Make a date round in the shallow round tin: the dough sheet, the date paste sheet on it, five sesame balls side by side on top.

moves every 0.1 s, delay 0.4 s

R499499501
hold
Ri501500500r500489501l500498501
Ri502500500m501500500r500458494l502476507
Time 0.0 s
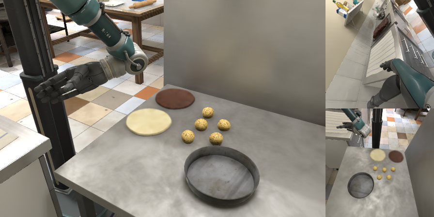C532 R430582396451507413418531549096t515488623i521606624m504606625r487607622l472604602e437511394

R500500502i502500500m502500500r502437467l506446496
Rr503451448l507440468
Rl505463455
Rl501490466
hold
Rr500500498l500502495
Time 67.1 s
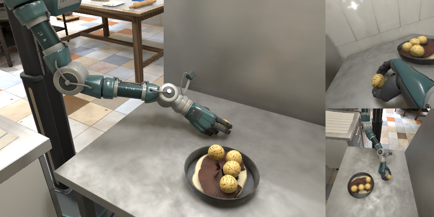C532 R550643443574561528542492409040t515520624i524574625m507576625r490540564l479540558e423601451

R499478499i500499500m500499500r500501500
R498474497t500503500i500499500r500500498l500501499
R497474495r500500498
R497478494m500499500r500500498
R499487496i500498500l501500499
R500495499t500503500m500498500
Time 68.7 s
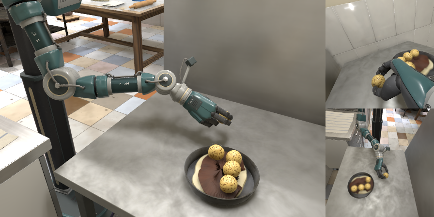C532 R546627429573564524537493408032t515523624i524570626m507572625r490540564l479539557e418599437

R483487452498509507500e498490478
R483487452499509507500m500499500
R483488451499508507500
R483493452499507506500r500500501l500500501
R483501455499506505500
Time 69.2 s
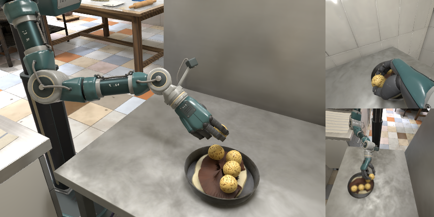C532 R537621402567573512523494403032t515524625i524570626m507572625r490540564l479539557e415595425

R488516467499504503500e498494490
R493530482499502501500e499498498
R497534494
R499529500
R499521502
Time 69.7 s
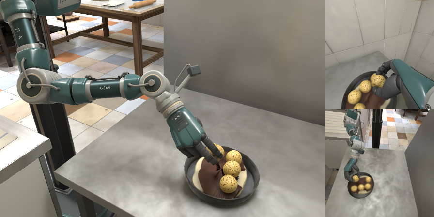C532 R528622378561579503513495401032t515524625i524569626m507572625r490540564l479539558e414590416

R499514502
R499507501
hold
hold
hold
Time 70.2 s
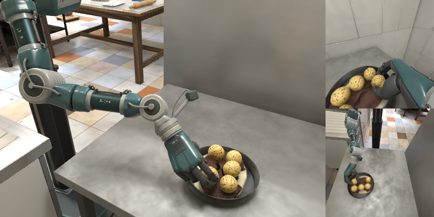C532 R528636376561579502512494401031t515524625i524569626m507572625r490540565l479539558e414592419

Rt500501500i499500500
Rt500496500i500504500m500503500r500500501l500500501
Rt500492500i500508500m500506500
Rt500491500i500509500m500507500r500500501
hold
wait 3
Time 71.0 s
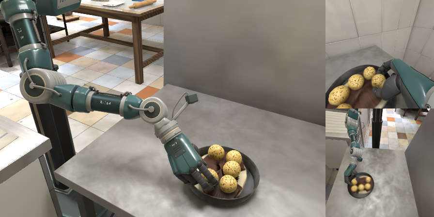C532 R528636376561579502512494401042t515519625i524575626m507576625r490540565l479539559e415592420

R498494501
R496483502
R490471504
R483462508e481498487
R474462515e473499487
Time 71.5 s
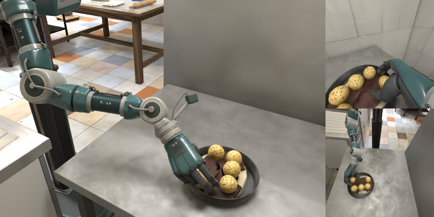C532 R528636376561579502512494401050t515514625i524579626m507579625r490540566l479539559e414592419

R466469522
R461476527
R459480529
R460483528e464501499
R464486526e468499498
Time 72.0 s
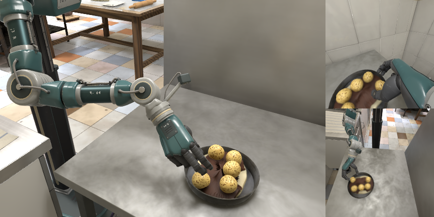C532 R519620380561579502512494401050t515514625i524579626m507579625r490540566l479539559e402592415

R471489521e474499499
R478491517e481499501
R485494511e487498500
R493497506
hold
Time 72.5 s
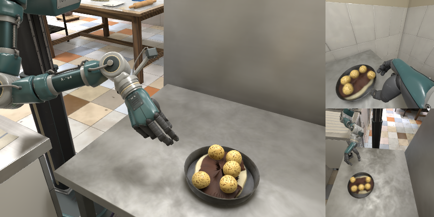C532 R499611394561579502512494401050t515514625i524579626m507579625r490540566l479539559e384593415

hold
R507505491500495501500t500498500i500502500m500502500
R514510482499490501500t500497500i500503500m500503500
R518513475499486501500
R518513475499484502500
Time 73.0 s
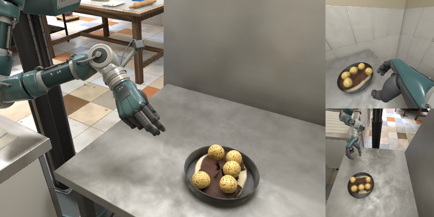C532 R494609397561579502512494401050t515514625i524579626m507579625r490540566l479539559e381593415

R518512475499483502500
R518512477499482502500
R518512476499482501500
R518513475499482501500
R520517476500484501500
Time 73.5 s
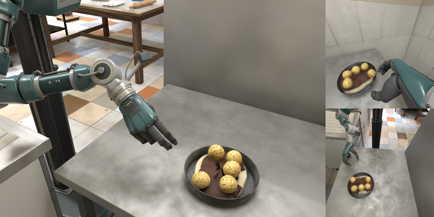C532 R501614388557581513530494405055t515512625i524582626m507582625r490540566l479539559e383587408

R522520478500487501500
R522522487499492501500
R519523497
R515522505
R511519507
